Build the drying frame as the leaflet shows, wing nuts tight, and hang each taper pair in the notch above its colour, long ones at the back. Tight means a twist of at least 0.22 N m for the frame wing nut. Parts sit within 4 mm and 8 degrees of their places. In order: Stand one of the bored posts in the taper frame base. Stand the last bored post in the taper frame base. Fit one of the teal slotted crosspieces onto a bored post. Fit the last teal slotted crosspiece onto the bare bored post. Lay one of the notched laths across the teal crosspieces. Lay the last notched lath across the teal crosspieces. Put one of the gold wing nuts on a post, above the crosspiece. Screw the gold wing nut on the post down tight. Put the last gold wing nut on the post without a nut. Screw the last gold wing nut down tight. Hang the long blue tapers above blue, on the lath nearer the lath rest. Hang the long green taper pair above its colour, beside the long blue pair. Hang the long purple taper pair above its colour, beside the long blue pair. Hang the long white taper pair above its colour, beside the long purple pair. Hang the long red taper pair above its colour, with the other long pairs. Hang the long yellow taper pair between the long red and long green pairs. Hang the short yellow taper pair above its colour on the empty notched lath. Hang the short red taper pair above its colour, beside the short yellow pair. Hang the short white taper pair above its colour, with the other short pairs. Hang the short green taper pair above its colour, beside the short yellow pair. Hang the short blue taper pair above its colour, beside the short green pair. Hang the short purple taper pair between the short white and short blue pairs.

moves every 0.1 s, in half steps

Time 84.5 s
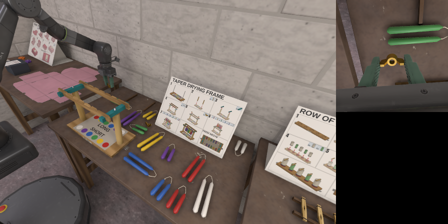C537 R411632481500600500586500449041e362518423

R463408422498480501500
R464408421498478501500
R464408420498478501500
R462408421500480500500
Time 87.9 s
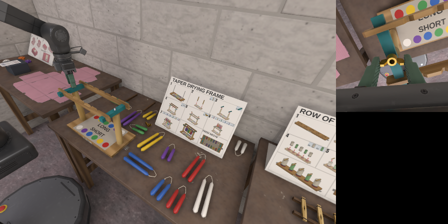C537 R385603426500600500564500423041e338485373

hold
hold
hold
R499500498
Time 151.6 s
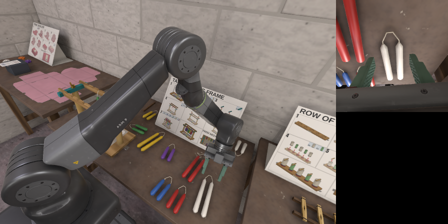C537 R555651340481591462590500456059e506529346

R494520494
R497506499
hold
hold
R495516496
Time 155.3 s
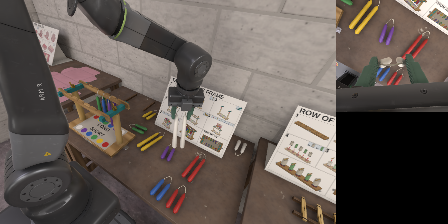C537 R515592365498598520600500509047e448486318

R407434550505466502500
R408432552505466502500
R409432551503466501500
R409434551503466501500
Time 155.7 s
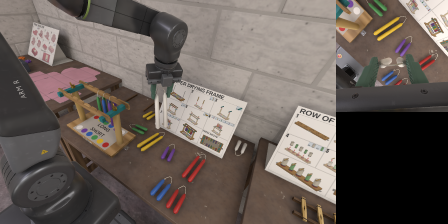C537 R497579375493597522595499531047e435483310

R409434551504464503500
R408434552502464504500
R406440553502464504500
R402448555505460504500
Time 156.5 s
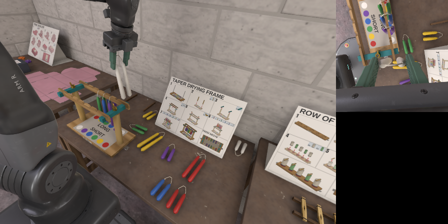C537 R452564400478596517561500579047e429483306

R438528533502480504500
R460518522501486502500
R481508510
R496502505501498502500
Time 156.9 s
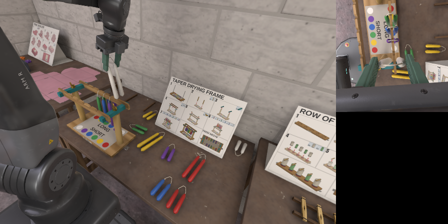C537 R445567404476596515554500584047e430483311

hold
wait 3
R501500497
hold
R502500499
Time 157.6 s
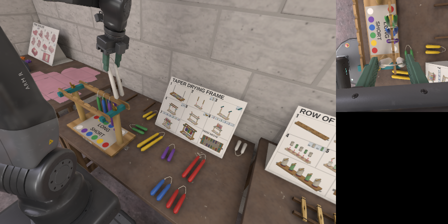C537 R445567404475596516554500584047e430483311

hold
hold
hold
R499498498507500512500
R499500498512500523500
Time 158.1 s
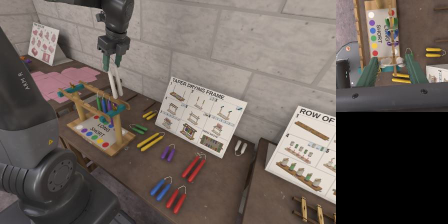C537 R445567404472594517554501584047e430483311

R504512498510500519500
R502530499506500511500
R500560500
R500584500
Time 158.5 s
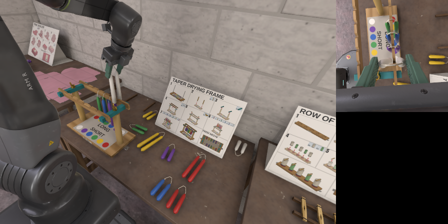C537 R445575404463590522554501584047e431483314

R500596500
R499600498
R501602497
R501600497
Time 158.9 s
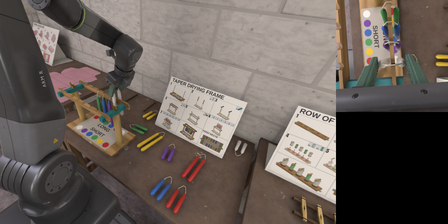C537 R445597404463590522553501585047e435485326

R501588497
R501572497
R501550497
R499530498500500500509
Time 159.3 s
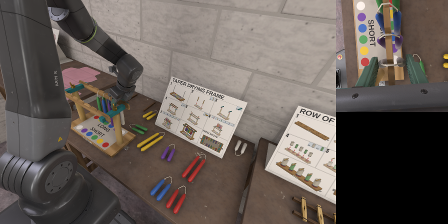C537 R445615404463590522553501585047e438489338

R499512498
hold
hold
hold
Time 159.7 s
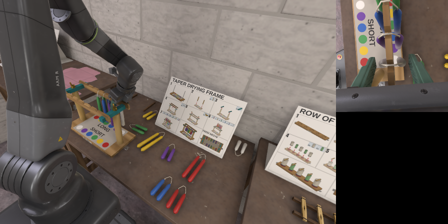C537 R445615404463590522553502585056e439490339

hold
hold
hold
R501480497
R501456497
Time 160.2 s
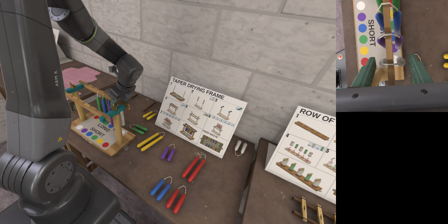C537 R445612404463590522553502585056e438489338

R505434497499502498500
R516424496498506496500
R542428489496518493500
R567442482492530489500
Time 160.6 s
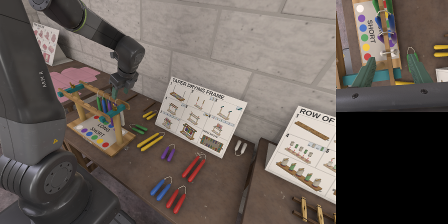C537 R452597402469592523562501579056e435485326

R582466479485538485500
R590488477483542484503
R601508473480546484500
R612524467478548485500
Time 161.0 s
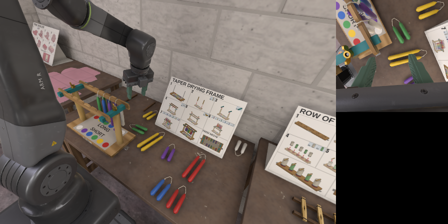C537 R473595396486598517584502554056e437485323

R612538467477546487500
R608548469478544489500
R604556469477544492500
R598562467478542494500
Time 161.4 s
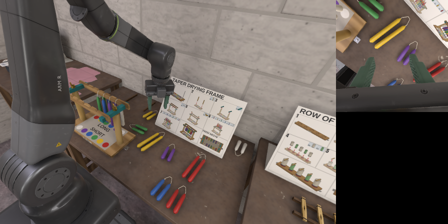C537 R497606389496600503597503522059e447489334

R596564467477540494500
R597564468478540496500
R597564468478540498500
R596564467477542499500
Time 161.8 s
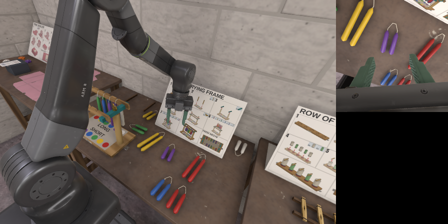C537 R518620383496599487600503491059e463498347

R593562466476542502500
R592562469478542505500
R592560469479542507500
R588558469479542507500
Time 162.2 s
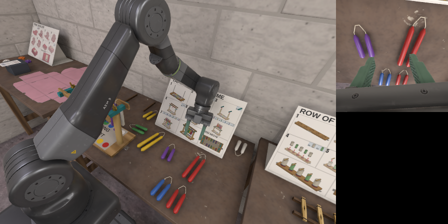C537 R539633376485595473591503459059e484515356

R582556472480540506500
R573556475482534505500
R545562478488524502500
R517566482494512501500
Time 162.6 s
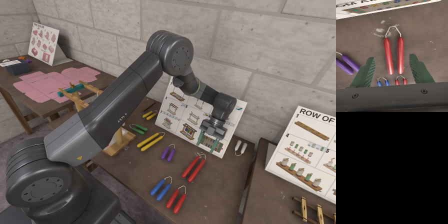C537 R552647370474591467579501439059e501534359

R501554486497504499500
R495540491
R494520497
R497504499500500500500
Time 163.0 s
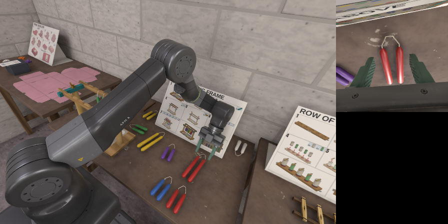C537 R552655369474591467579500438059e504540360

hold
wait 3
R496498500
R496496500
hold
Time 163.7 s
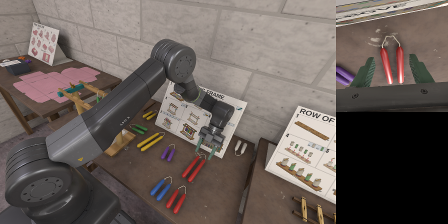C537 R552654369474591467579500438059e504539360

hold
hold
R494518497
R492536493
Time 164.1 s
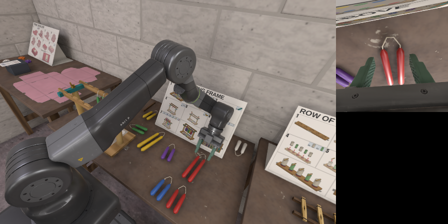C537 R552656369474591467579500438059e504540361

R493534492
R494524494
R496512497
R497502499
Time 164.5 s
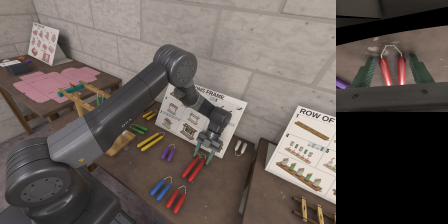C537 R551662367474591467579500438059e506543361

hold
R497498499500500500486
hold
hold
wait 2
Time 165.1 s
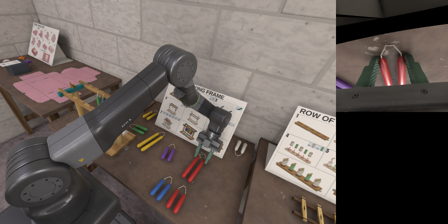C537 R551662367474590467579500438047e506543361

hold
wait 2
R501482502511500492500
R503464505522500481500
R504442507533500473500
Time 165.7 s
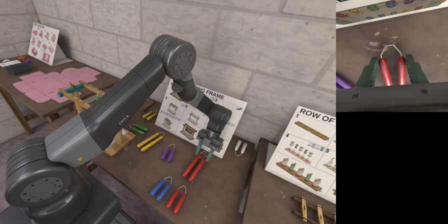C537 R551657368482596477579500438047e503536359

R506430511542500468500
R506422511545500465500
R506418511541500467500
R504408507529500478500
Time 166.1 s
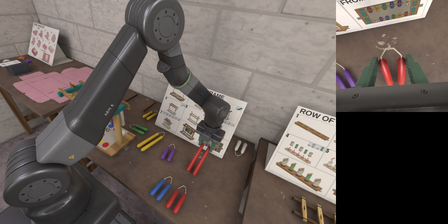C537 R553639371507599508579499438047e491514346

R497400504515498490500
R478400510507492496500
R455404517502486499500
R431414528500478500500
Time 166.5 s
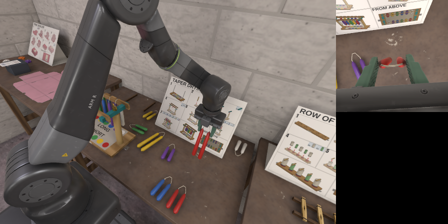C537 R547618374509599514583500445047e478501338

R413424536502474499500
R406428537502472499500
R405428538503470501500
R405428538503470501500
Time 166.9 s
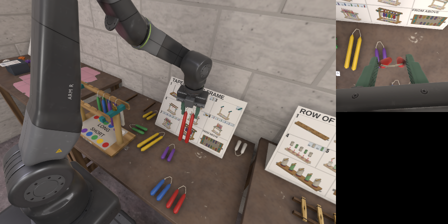C537 R526602382507598517593500464047e460492333

R404428536502470499500
R406428537502470499500
R406430537503470501500
R405428538503472501500
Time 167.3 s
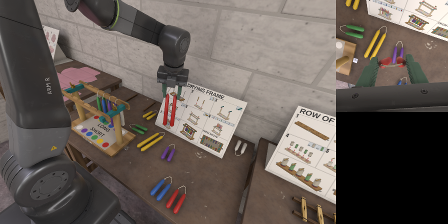C537 R508588390504598520599499483047e445486324

R405428538503470501500
R406428537501470502500
R406430537501470502500
R409432538503472501500
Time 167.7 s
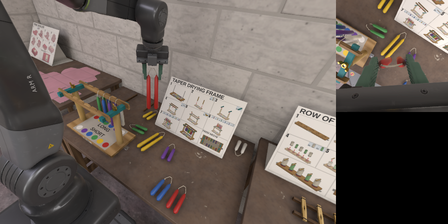C537 R485571399499598521600499509047e435484316

R413438536504472503500
R412458534504470503500
R406480537503468501500
R396492543503466501500
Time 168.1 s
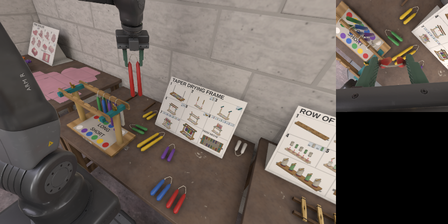C537 R468563406494597523596499528047e431483312

R388498545502464504500
R386500546502464504500
R386500546504464503500
R383500545504464503500
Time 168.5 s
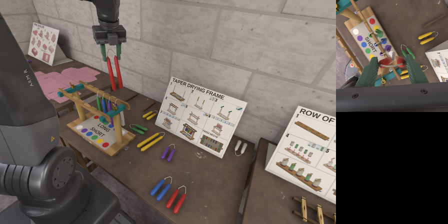C537 R439563417486597521583499556047e429483316

R383500545502466504500
R383504545502466504500
R387508543502466504500
R397512540502468504500
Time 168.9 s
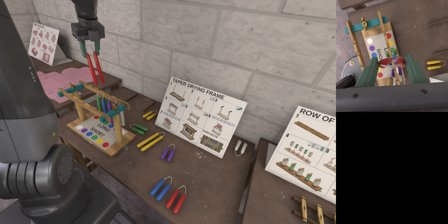C537 R417564426480596518568500573047e425485325

R410516535502472504500
R432514525502478504500
R457510517501486502500
R481506508501494502500
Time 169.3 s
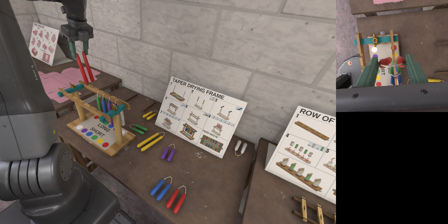C537 R401567432476596515554500584047e421487333

R496500500501498502500
R501498497
hold
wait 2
R504498498
